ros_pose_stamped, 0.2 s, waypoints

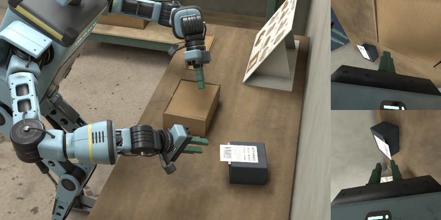R 681 -318 125, 69 59 -42, -45 -10 -89, 26. L 610 -34 147, 32 -50 -81, 18 87 -47, 0. Base. Camera 915 -1448 1119, -24 77 -60, 96 29 0
right_pose: {position: {x: 0.6806, y: -0.3176, z: 0.1253}, orientation: {x: -0.721, y: 0.434, z: -0.172, w: 0.512}}
right_gripper: {position: 0.0262}
left_pose: {position: {x: 0.6099, y: -0.0344, z: 0.1474}, orientation: {x: 0.048, y: 0.949, z: -0.254, w: 0.180}}
left_gripper: {position: 0.0000}
base: {forward: 0.0000, left: 0.0000, turn_left: 0.000}

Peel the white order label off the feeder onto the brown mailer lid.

right_pose: {position: {x: 0.6953, y: -0.3035, z: 0.0982}, orientation: {x: -0.690, y: 0.383, z: -0.229, w: 0.570}}
left_pose: {position: {x: 0.6103, y: -0.0347, z: 0.1469}, orientation: {x: 0.048, y: 0.949, z: -0.254, w: 0.180}}
left_gripper: {position: 0.0003}
base: {forward: 0.0000, left: 0.0001, turn_left: 0.000}
